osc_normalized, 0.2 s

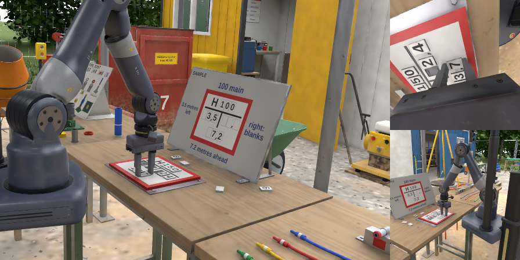R 370 173 27, 1 0 -100, -95 -30 -1, 35. Base. Camera 70 -1060 486, 34 91 -24, 94 -34 6

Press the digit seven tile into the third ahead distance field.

[-0.001, -0.001, -0.016, 0.000, 0.000, 0.000, 1.00, 0.000, 0.000, 0.000]
